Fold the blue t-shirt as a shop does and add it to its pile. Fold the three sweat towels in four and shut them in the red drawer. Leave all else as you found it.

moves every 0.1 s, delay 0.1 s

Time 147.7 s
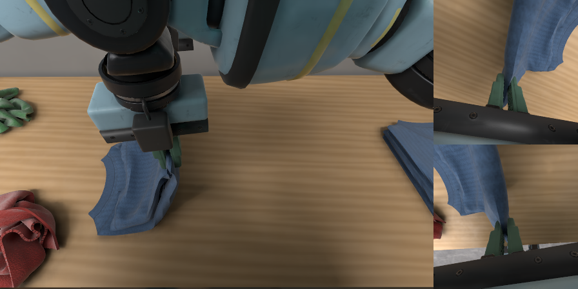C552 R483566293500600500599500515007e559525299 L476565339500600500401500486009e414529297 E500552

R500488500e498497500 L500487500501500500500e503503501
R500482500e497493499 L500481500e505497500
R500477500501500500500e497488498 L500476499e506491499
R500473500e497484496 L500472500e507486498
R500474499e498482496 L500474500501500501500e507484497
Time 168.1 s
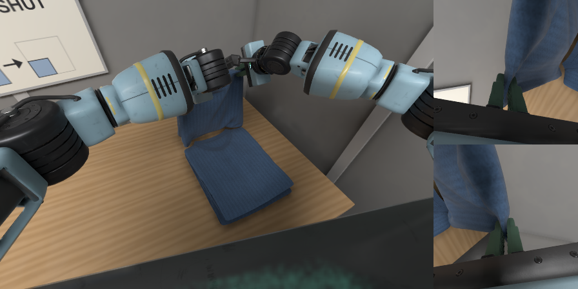C548 R520586407464560572474420554007e598553316 L478586387464559572526581447008e437553299 E488548

R509501482498500499500 L509501482497500498500
R509501482497500499500 L509501481
R509500482497499498500 L509500482497500499500
R509501482 L509502482497500499500
R509502482498500499500 L509502482498500499500
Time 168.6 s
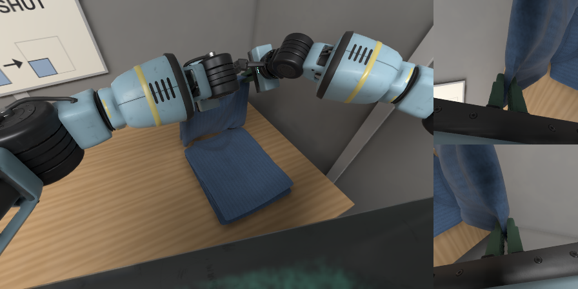C548 R524587397466564569471423557007e606552312 L483586377466564569528577443008e436554299 E488548

R509503482 L508502482498500499500
R508502482498500499500 L508502483498500499500
R508503482498500499500 L509503482498500499500
R509503483498500499500 L509503482498499499500
R509504483498500499500 L509503483498499499500e502500500
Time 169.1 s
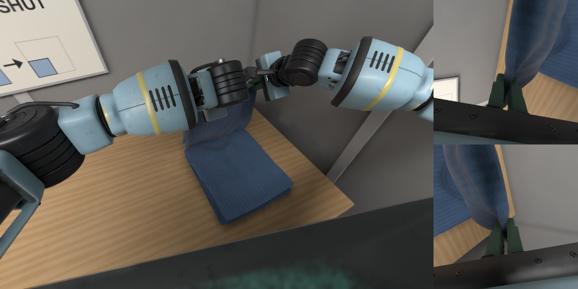C548 R529588388467566567471425559007e613552308 L488588367467566567530575440008e436556299 E488548

R507503486498500499500 L507503486
R505502490 L505502490499500500500
R502501494 L503501495
L501500498499500499500
hold
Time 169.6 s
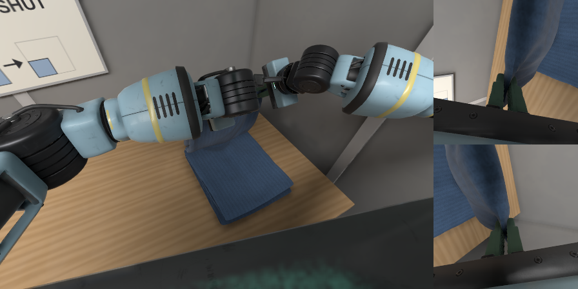C548 R532589382467568566470427561007e616552305 L491589362467568566530573439008e436556299 E488548

hold
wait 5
R500499501 L499500501 B499500500
R499499503 L499500502 B498500500
R498500504 L498500504 B496499500
R497500505 L498500505 B494499500
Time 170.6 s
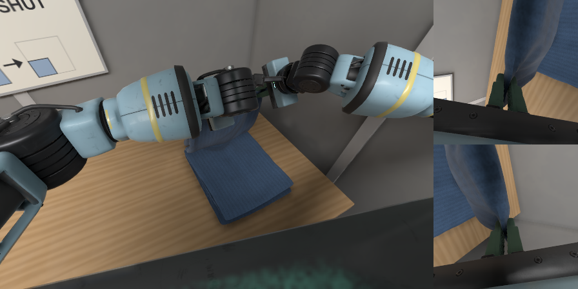C548 R532589383468568566470427561007e615552306 L490589362467568565531573439008e436556299 E488548

R497500506 L497499506 B493498500
R496499507e494496505 L496499507 B492498500
R496499509 L496500509 B491498499
R495500510 L495500510 B489498499
R494500510 L495499510 B488497500
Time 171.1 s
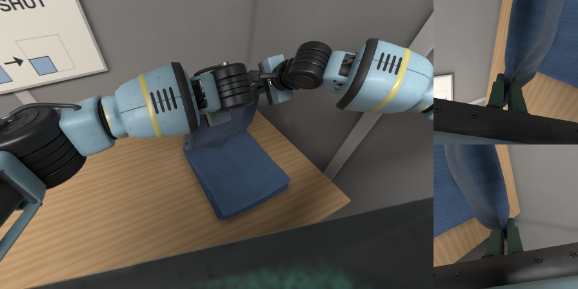C548 R530589387468568566470427561007e612552308 L488589366467568565531573439008e436556299 E488548

R494499511 L494499511 B487497500
R494499512 L494500513 B486497499
R493500514 L493500514 B485497499
R493500514 L493500513 B485497500
R493499514 L493499513 B485497500
